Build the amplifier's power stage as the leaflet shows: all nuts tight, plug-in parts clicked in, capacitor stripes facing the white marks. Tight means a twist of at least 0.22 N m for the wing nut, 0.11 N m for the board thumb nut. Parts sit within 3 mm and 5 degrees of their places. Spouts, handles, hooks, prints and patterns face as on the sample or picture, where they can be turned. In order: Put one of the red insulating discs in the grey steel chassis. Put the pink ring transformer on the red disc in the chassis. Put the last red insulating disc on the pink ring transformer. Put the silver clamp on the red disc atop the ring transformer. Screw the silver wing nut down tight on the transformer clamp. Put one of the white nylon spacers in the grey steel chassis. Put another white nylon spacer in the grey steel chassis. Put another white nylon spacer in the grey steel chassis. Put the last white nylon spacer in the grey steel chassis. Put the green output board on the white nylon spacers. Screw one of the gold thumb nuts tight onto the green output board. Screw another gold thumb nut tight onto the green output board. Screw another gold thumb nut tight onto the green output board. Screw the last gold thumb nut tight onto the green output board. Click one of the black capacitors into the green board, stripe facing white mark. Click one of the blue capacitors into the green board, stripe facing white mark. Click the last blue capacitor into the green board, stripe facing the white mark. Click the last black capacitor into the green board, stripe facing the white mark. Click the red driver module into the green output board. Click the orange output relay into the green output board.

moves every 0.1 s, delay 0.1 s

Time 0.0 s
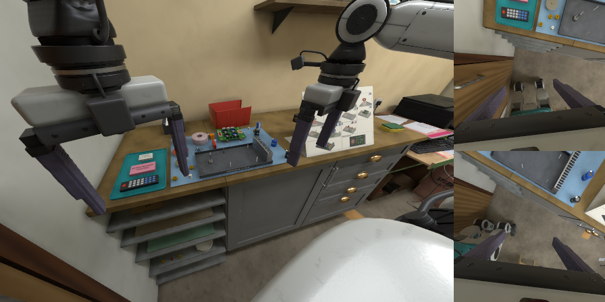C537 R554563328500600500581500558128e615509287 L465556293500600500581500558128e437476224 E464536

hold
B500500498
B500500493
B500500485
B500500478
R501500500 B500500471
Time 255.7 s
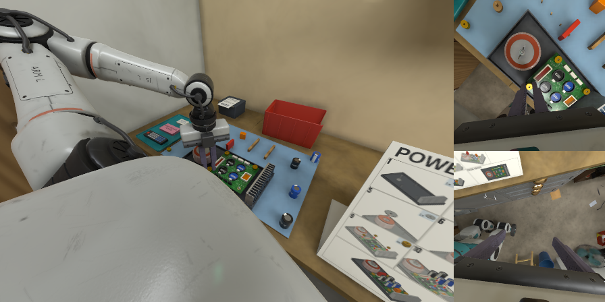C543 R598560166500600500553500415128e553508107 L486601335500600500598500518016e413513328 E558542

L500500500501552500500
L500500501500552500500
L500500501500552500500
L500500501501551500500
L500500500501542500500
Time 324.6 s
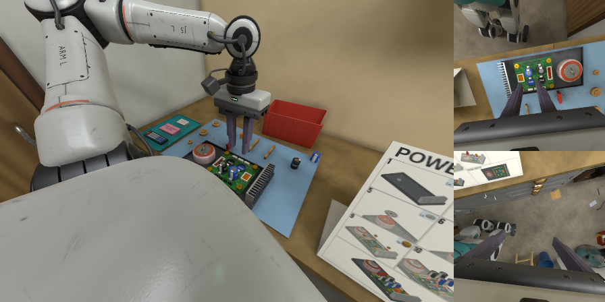C543 R598560166500600500553500415128e553508107 L509577334503600499421503562035e432503336 E558542

L494500514498494496500
L494501515497494496500
L495502514496495496500
L497505513496496496500
L499507512496496495500e492525503
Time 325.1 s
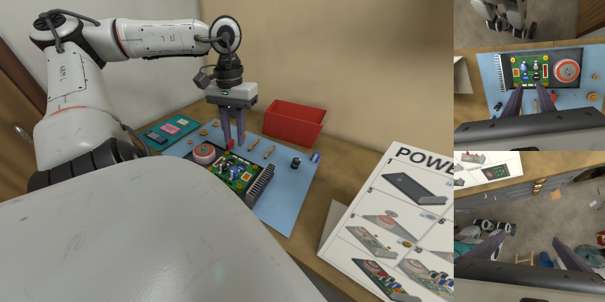C543 R598560166500600500553500415128e554508107 L507577341511599494416513553035e425515338 E558542

L501508510495497496500e494529505
L504509507495499496500e500530507
L507511504495500497500e504533509
L511511503495502497500e509532511
L515511500496504498500
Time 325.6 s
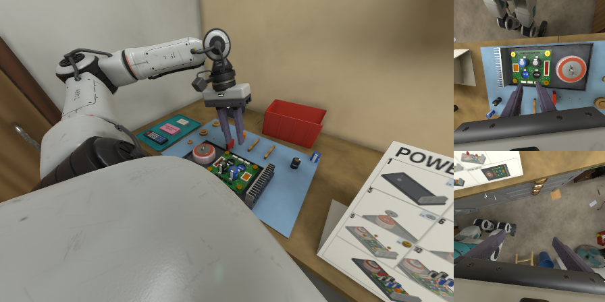C543 R598560166500600500553500415128e554508107 L508581346520597485415525547035e423531341 E558542

Re500501500 L518511498497505499500e519526511
L520509497497506499500e522522511
L523505496499508500500e526518512
L524505495500509501500e530512512
L525502495502509501500e532505511
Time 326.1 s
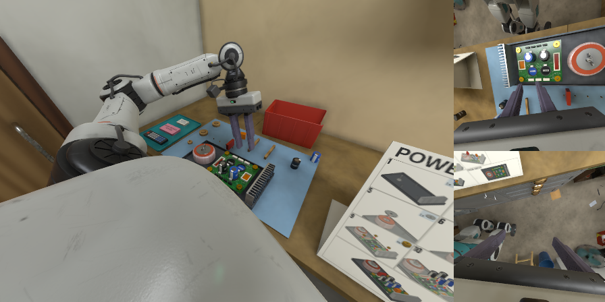C543 R598560166500600500553500415128e554508107 L517586345520595477421530553035e435544347 E558542

L523499495503509502500e531503509
L522496496504509503500e531499508
L521495497505508503500e532492507
L519493498507508503500e527491505
L517492500507507503500e526487504
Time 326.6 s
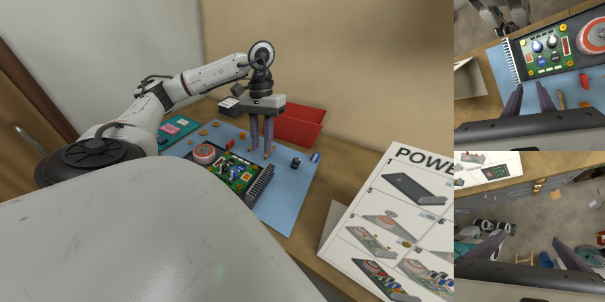C543 R598560166500600500553500415128e554508107 L531586343511597479431522569035e453544352 E558542

L514491501507506503500e524487502
Re500499500 L512490502507506503500e521487501
L510491502507505503500e518487500
L509491503507504503500e517486499
L507492502506503502500e513488499
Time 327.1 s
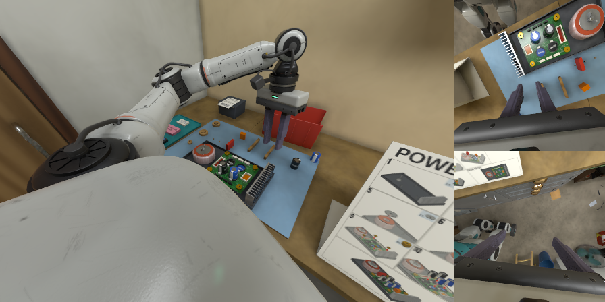C543 R598560166500600500553500415128e554508107 L538581343504599491439510578035e465538353 E558542

L505493502504502502500e510492499
L503495502503501501500e507492499
L502498501
L501499500501500500500
hold
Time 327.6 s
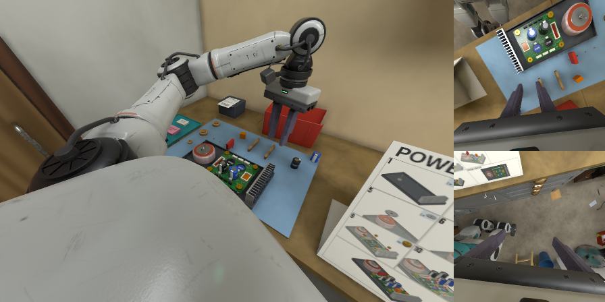C543 R598560166500600500553500415128e554508107 L541577344500600500442500581035e470533352 E558542

hold
L507503501500501500500
L516506503500503500503
L529511505500504500500
L539514507500505500500
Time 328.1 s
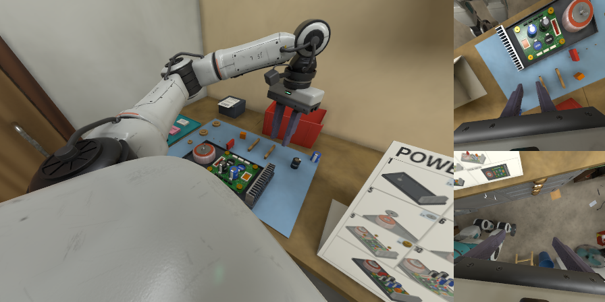C543 R598560166500600500553500415128e554508107 L544578344500600500443500582035e473533352 E558542

L545516509500506500500
L548517509500507499500
L548518509500507499500
L548518509501506499500
L547517509501506499500
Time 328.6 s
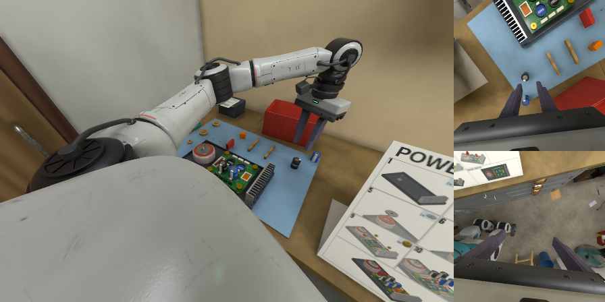C543 R598560166500600500553500415128e554508107 L566586348499600499452501588038e496535346 E558542

L543516509501506499500
L529516506501504499500
L514514503501502499500
L505509502
hold
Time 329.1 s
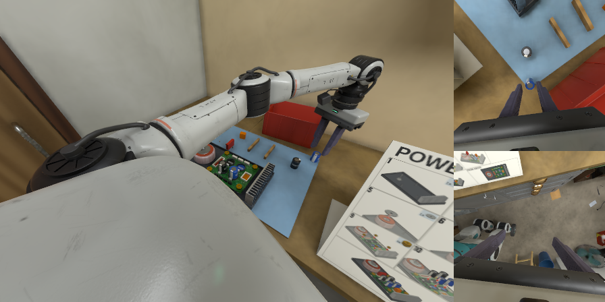C543 R598560166500600500553500415128e554508107 L587596352499600499461500592038e515536334 E558542

hold
hold
L501502501
L501506501
L500514501
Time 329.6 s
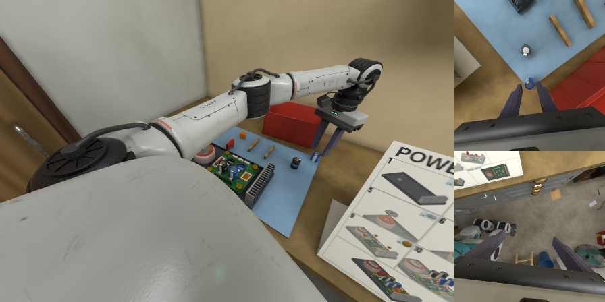C543 R598560166500600500553500415128e554508107 L587597352500600500461500592038e515537333 E558542

L500519500
L500517500
L500512500
hold
L500502500
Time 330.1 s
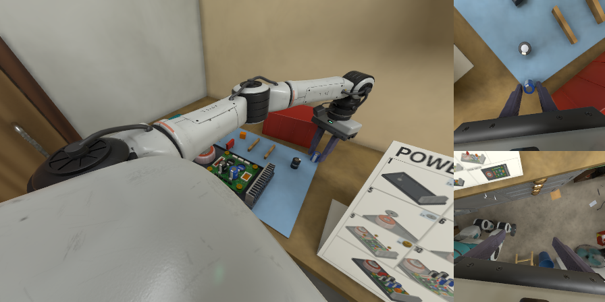C543 R598560166500600500553500415128e554508107 L587605352500600500461500592038e515541334 E558542

hold
L500500500500500500462
hold
hold
hold
hold
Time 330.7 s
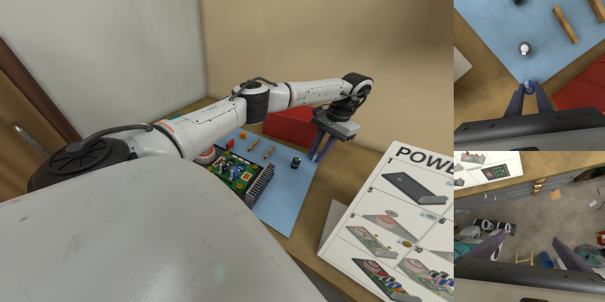C543 R598560166500600500553500415128e554508107 L587605352500600500461500592027e515541334 E558542

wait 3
L500493500
L498485499
L489477497500499500500
L477473496
L464475493500498500500
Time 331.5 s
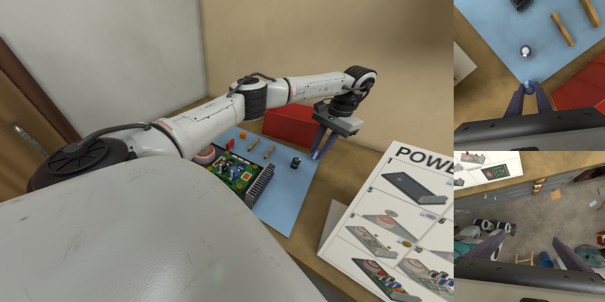C543 R598560166500600500553500415128e554508107 L586601352500600500461500592026e512538336 E558542

L455480491499497500500
L450486490499497501500
L449492489499497501500
L448495488499497501500
L447496489499497501500
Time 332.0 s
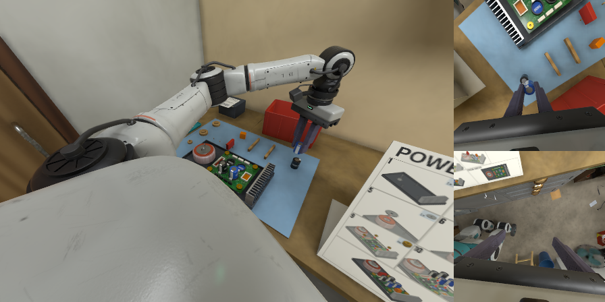C543 R598560166500600500553500415128e554508107 L562590347501600501456500590026e487537349 E558542

L447497489499497501500
L448499489499497501500
L449501489499497501500e452498500
L449504489499497501500
L450508489499497501500
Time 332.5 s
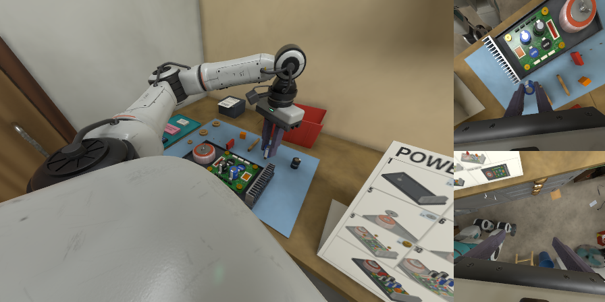C543 R598560166500600500553500415128e554508107 L533589342501600501451500587026e460537353 E558542

L455512491
L470514494499499501500
L486515497499499501500
L496510499
hold
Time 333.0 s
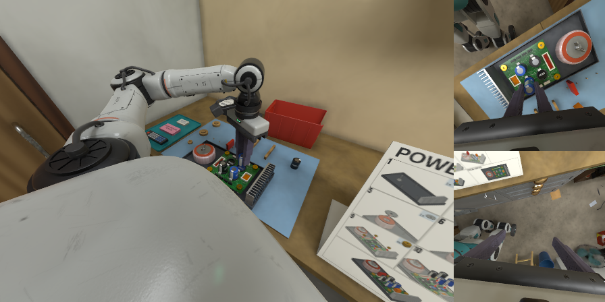C543 R598560166500600500553500415128e554508107 L514595338501600500448500585026e440539349 E558542

hold
hold
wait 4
L500503501
L500506501500499500500
L500507500
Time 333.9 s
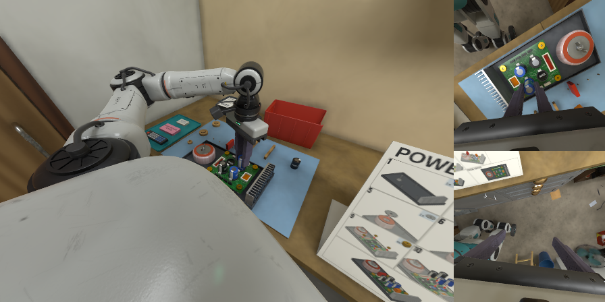C543 R598560166500600500553500415128e554508107 L514596338500600500448500585026e440539349 E558542

L500507500
L500508500
L500509500
L500511501
L500510501
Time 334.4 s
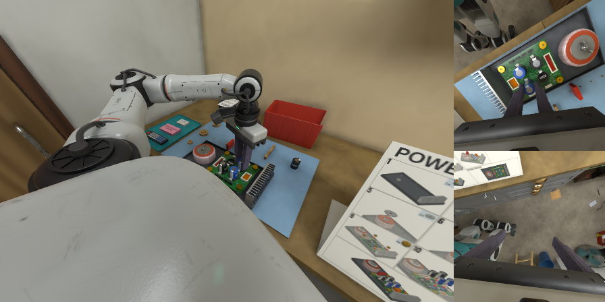C543 R598560166500600500553500415128e554508107 L514600338500600500447500585026e440540349 E558542

L500512501
L500515501
hold
hold
hold
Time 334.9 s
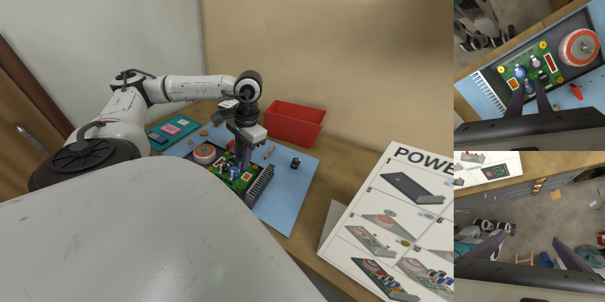C542 R598561166500600500553500415128e554508108 L514600339500600500447500585027e440540350 E558542

L501510501
L501506501
L501502501
L501499501
L501498501
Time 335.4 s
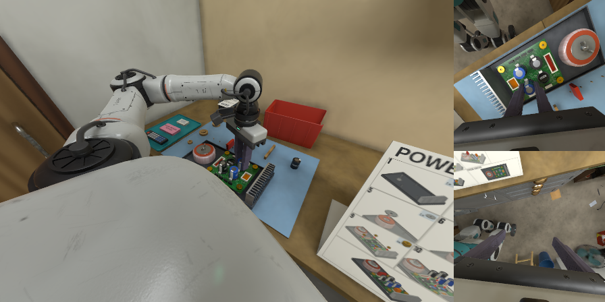C543 R598560166500600500553500415128e554508107 L514600338500600500447500585026e440540349 E558542

hold
hold
L501498501500500500511
hold
hold
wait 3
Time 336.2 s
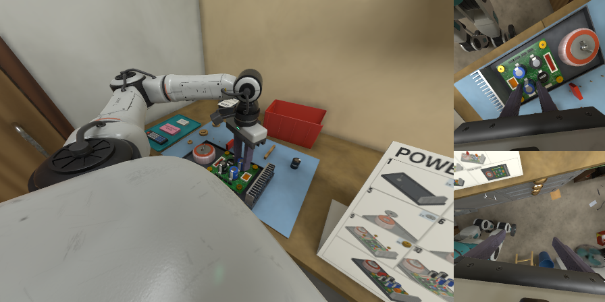C543 R598560166500600500553500415128e554508107 L514599338500600500447500585037e439540349 E558542

hold
hold
L500496500
L500490500
L500481500
L502474500
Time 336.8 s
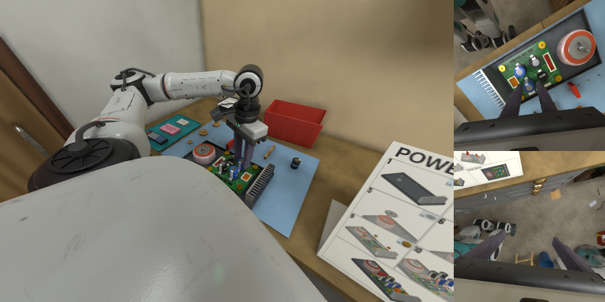C543 R598560166500600500553500415128e554508107 L514596338500600500447500585037e440540349 E558542

L513477501500503500500
L526484503500507500500
L538493505499510501500e540496508
L546500506500512501500e546497507
L550504507500513500500e547500504
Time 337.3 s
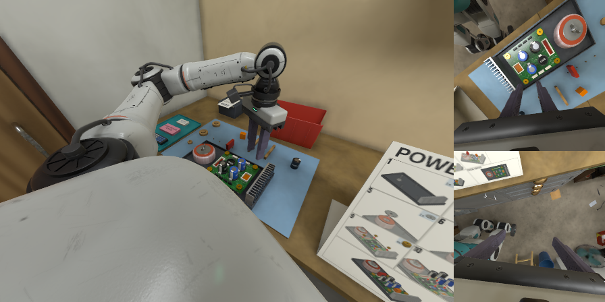C543 R598560166500600500553500415128e554508107 L524587339500600499455500589037e452538352 E558542

L551506507500513499500e548499500
L550508507501513499500
L549509507501513499500
L548511506501512499500
L543513506501511499500
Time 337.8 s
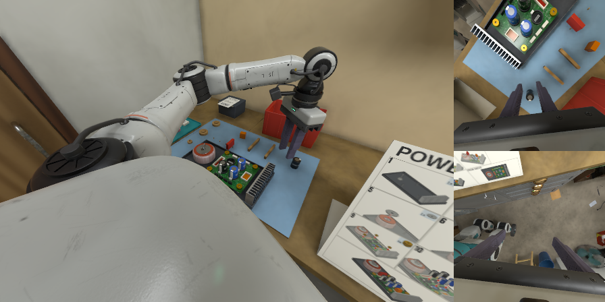C543 R598560166500600500553500415128e554508107 L554590343499600499481501598037e479537351 E558542

L528514504501507499500
L514514502500503499500
L504509502
hold
hold
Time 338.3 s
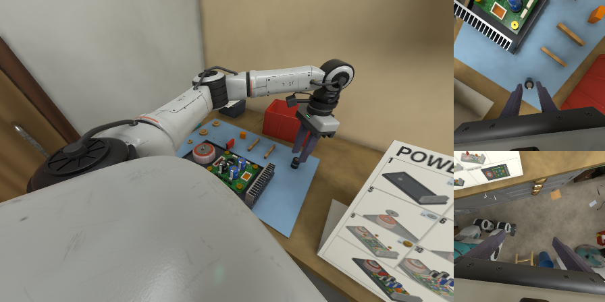C543 R598560166500600500553500415128e554508107 L565596344500600499489501599037e491539348 E558542

hold
hold
L501503500
L502507500
L501515500
L500520500
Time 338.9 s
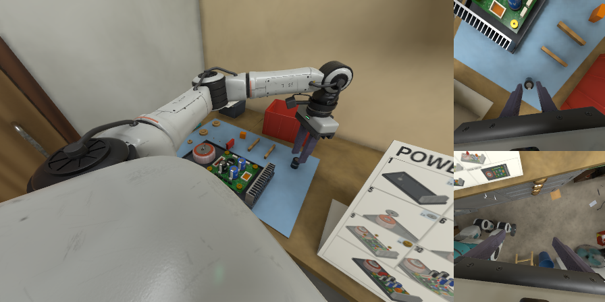C543 R598560166500600500553500415128e554508107 L565597344500600500489500599037e490539348 E558542

L499518500
L500512500
L500506500
hold
hold
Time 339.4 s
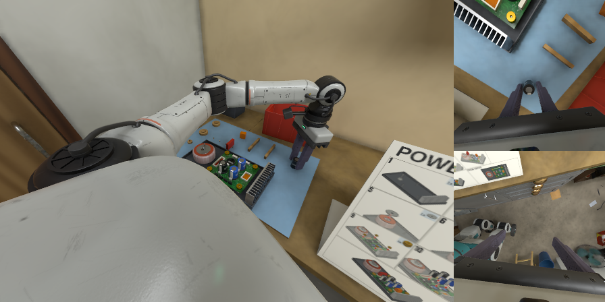C543 R598560166500600500553500415128e554508107 L565605344500600500489500599037e490543348 E558542

L500500500500500500462
hold
hold
hold
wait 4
L500493500
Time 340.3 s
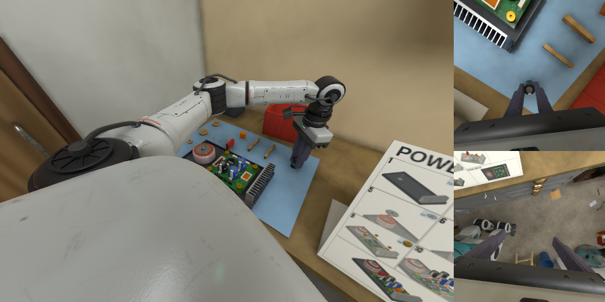C543 R598560166500600500553500415128e554508107 L565605344500600500489500599026e490543348 E558542

L499486500500501500500
L495481499500506500500
L490481500501511500500
L486485500500515500500
L483491500500517501500
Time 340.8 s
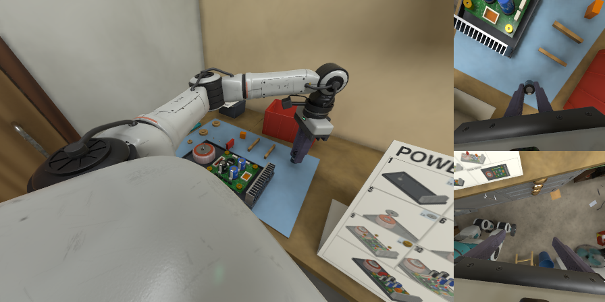C543 R598560166500600500553500415128e554508107 L563598344500600500498500600026e488540349 E558542

L483493500500518500500
L483493500500519500500
L483493500499519501500
L483493500499518501500
L483493500500518500500
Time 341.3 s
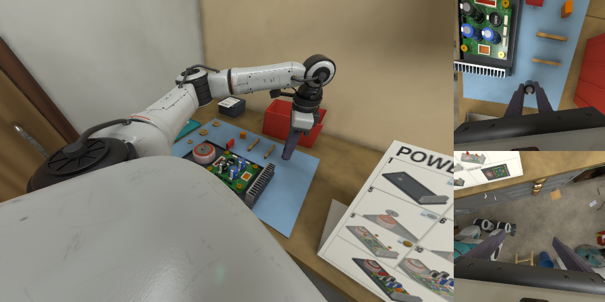C543 R598560166500600500553500415128e554508107 L553593344500600500536500593026e480539351 E558542

L482493500500518500500
L482493500500518500500
L483494500500519501500
L483494500500519501500
L483494500500518500500
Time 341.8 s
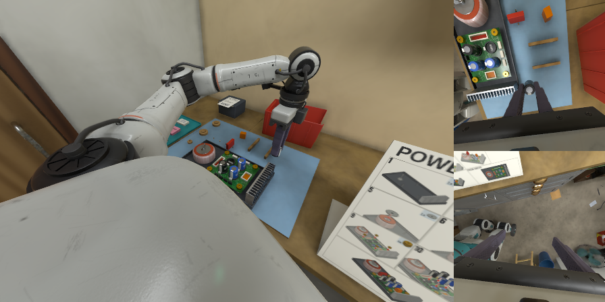C543 R598560166500600500553500415128e554508107 L543589344500600500566500575026e471538352 E558542

L483495500500518500500
L483496500500518501500
L483496500500519501500
L483496500499519500500e483495499
L482497500499518500500
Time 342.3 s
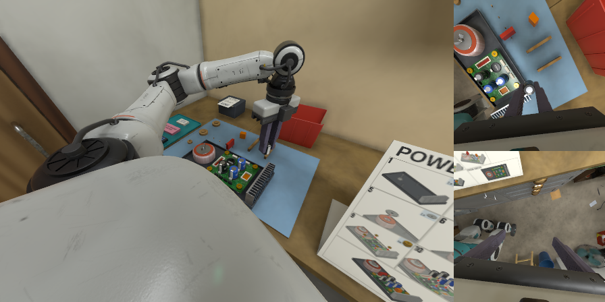C543 R598560166500600500553500415128e554508107 L533587344500600500588500547026e462538353 E558542

L483497500500518500500
L483497499500519501500
L483497499500518501500
L482498500500518500500
L482498501500519500500
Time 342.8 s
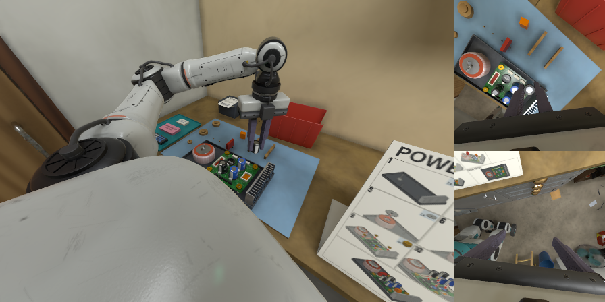C543 R598560166500600500553500415128e554508107 L524585344500600500599500513026e453537352 E558542

L483498500500519500500
L483499500500518501500
L483499500500518501500
L483499500499518500500
L483500500499519500500
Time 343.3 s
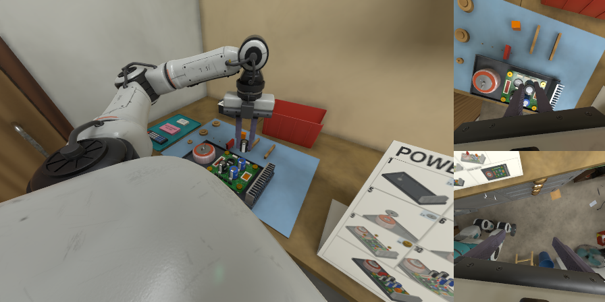C543 R598560166500600500553500415128e554508107 L515585345500600500598500481026e443537350 E558542

L483501500500519500500
L483505499500518501500
L484510500500517501500
L489515500500512500500
L494516500500506500500
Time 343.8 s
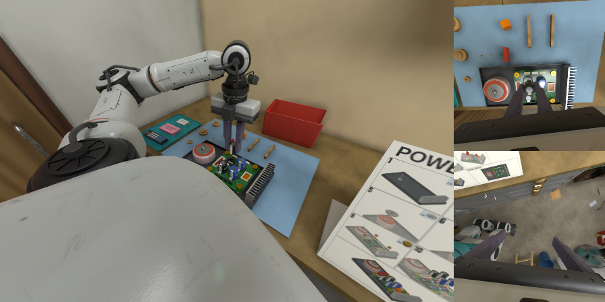C543 R598560166500600500553500415128e554508107 L505588345500600500584500446026e433538347 E558542

L498510500
hold
L500500500
hold
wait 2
L500504500
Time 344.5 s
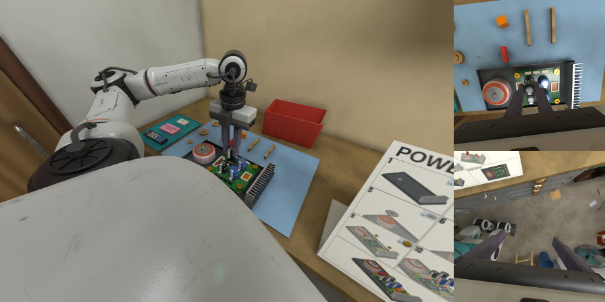C543 R598560166500600500553500415128e554508107 L504591344500600500583500444026e431538346 E558542

L500509500500501499500
L500513500
L500514500
L500512500
L500509500
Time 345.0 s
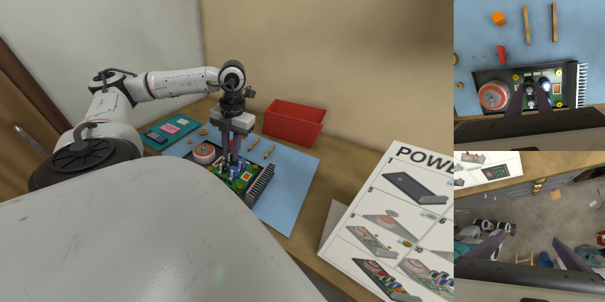C543 R598560166500600500553500415128e554508107 L504597344500600500582500443026e430539345 E558542

L500508500
L500507500
L500507500
L500510500
L500513500
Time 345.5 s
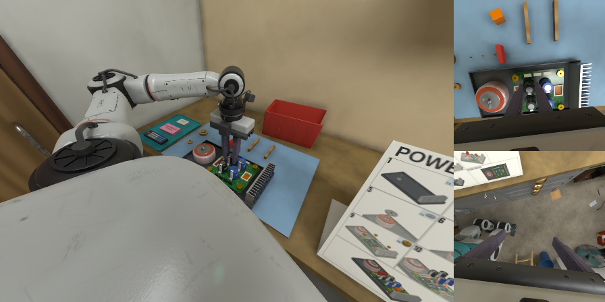C542 R598560166500600500553500415128e554508107 L504599345501600500582500443026e429539345 E558542

L500515500
L500516500
hold
hold
L500511500
L500507500
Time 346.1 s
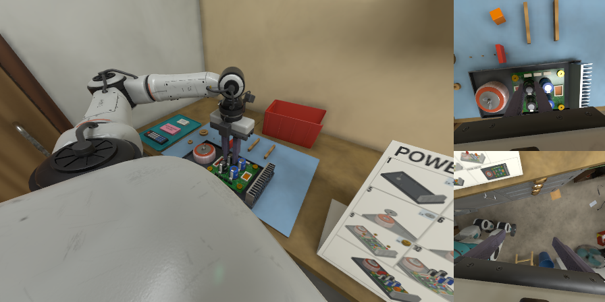C542 R598560166500600500553500415128e554508108 L504600345501600501582500443026e429539346 E558542

L501503500
L501499500
hold
hold
hold
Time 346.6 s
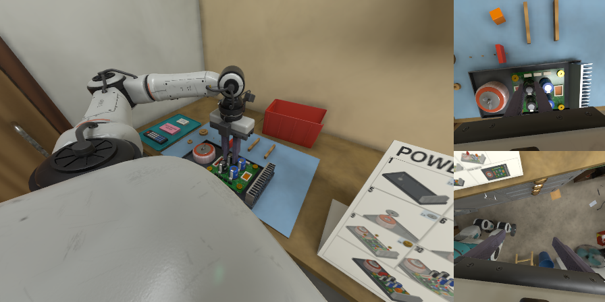C543 R598560166500600500553500415128e554508107 L504599344501600500582500443026e429539345 E558542

L501498500500500500510
L501498500500500500509
hold
hold
L500499500
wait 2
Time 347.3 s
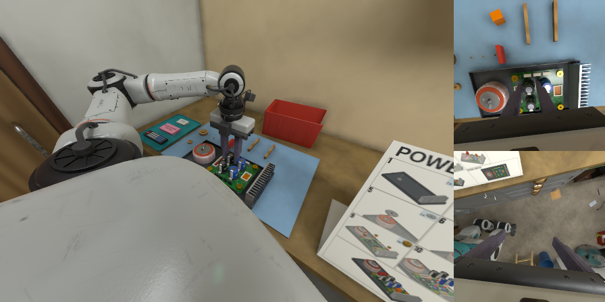C543 R598560166500600500553500415128e554508107 L504599344501600501582500443035e429539345 E558542

hold
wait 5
L499496500
L499490500
L500481499
L501475502500500500492
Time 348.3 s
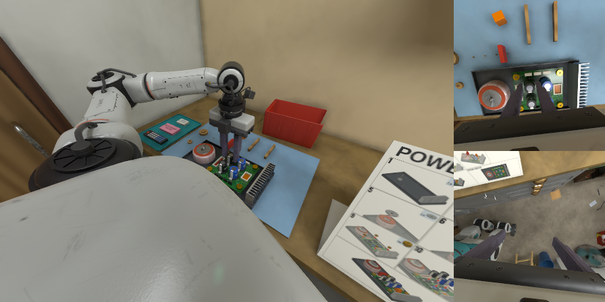C543 R598560166500600500553500415128e554508107 L504596344501600500582500443035e429539345 E558542

L501478513
L500487526500501500487
L500499538
L501510545500501501500
L501516547
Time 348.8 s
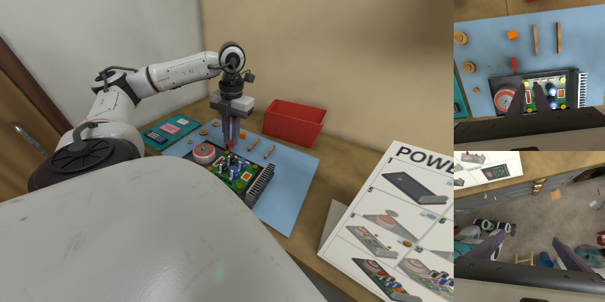C543 R598560166500600500553500415128e554508107 L504589357501600500582499442022e431539346 E558542

L500518543
L500517528e504500503
L500515514e501499501
L500509505e499500501
Le499500500
